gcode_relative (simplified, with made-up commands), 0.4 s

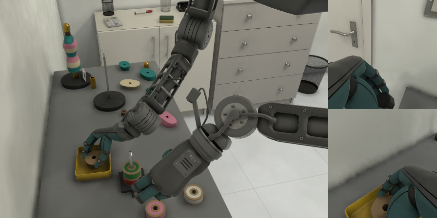R 518 -46 36, 53 26 -80, 43 -90 -1, 34, tips 15 23 124, 24 75 125, 6 69 124, -10 43 56. L 427 262 237, 38 -46 -81, -78 -63 -1, 25, tips 14 -26 124, 23 -65 125, 6 -67 125, -11 -43 56. Base. Camera 517 650 702, -26 -77 -58, -95 31 0

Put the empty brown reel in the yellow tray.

T1 G91 G1 X0.2 Y0.2 Z-3.3 A0.0 B0.0 C0.0 S18.8
T2 G91 G1 X0.0 Y0.0 Z0.0 A0.0 B0.0 C0.0 S9.6
